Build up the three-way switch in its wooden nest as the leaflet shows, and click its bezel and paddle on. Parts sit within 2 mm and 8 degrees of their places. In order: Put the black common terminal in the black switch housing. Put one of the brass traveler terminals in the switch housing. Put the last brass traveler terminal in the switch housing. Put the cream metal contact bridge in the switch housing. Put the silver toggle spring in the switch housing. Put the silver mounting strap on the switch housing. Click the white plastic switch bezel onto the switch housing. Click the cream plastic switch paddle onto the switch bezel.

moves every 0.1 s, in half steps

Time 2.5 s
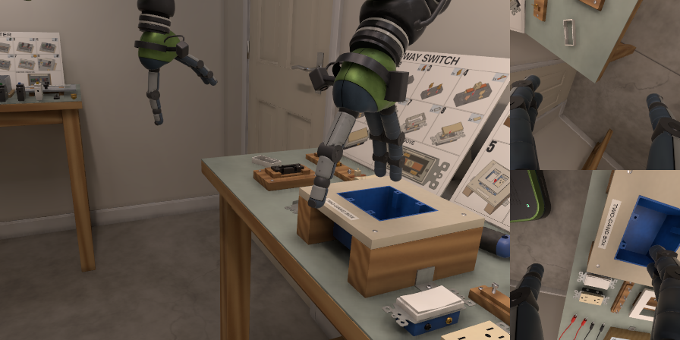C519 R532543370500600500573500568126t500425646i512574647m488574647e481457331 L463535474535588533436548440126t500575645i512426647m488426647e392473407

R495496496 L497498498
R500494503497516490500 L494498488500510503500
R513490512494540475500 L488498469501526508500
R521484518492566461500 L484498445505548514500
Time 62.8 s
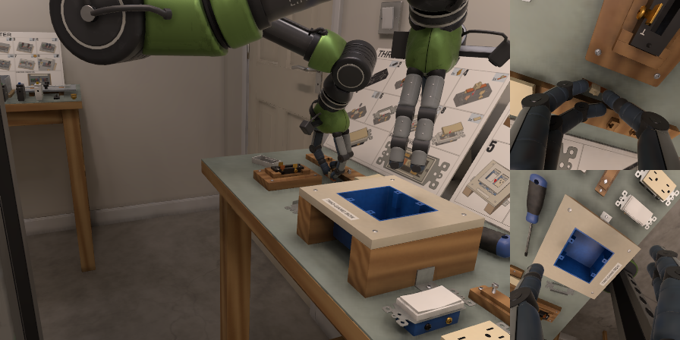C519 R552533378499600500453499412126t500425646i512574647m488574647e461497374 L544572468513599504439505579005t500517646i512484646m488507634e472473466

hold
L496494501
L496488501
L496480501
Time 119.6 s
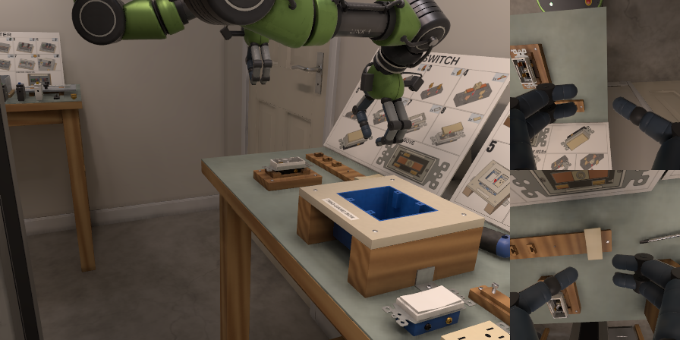C519 R561553452499600501538502408037t500472630i512527630m488527630e491486395 L500531509501600497475503597039t500528630i512473631m488472631e421497479

R498576506497500497500 L431498651505478505500
R498560499 L433500643505480504500
R498544499 L438500634506482502500
R499526498 L443504621504486499500
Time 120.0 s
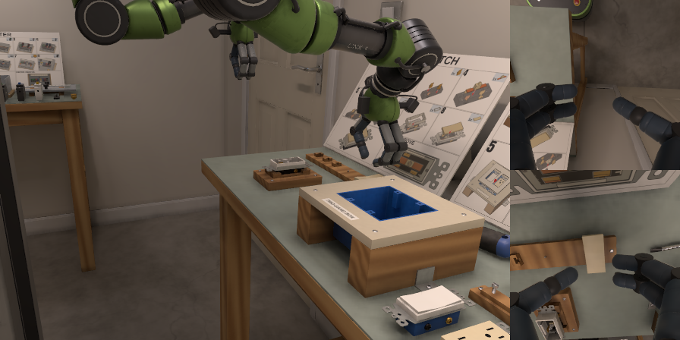C519 R561563452500600500538500408037t500472630i512527630m488527630e493485397 L490531531500600499465501594039t500528630i512473631m488472631e420497481

L450506606504488499500
L461514589
L469518568502494501500
L479516544
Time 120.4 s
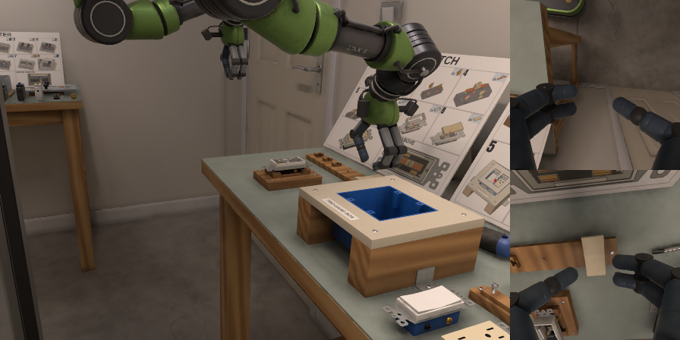C519 R561564452500600500538500408037t500472630i512527630m488527630e493484397 L484533545500600499461501592039t500528630i512473631m488472631e420497483

hold
hold
hold
hold
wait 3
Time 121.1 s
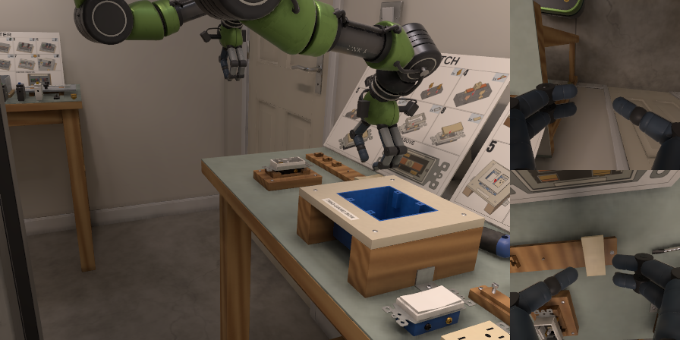C519 R561564452500600500538500407037t500472630i512527630m488527630e493485397 L483534547500600500461500592039t500528630i512473631m488472631e420497484

R501498498
L499498498
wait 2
R499512498
R499524498
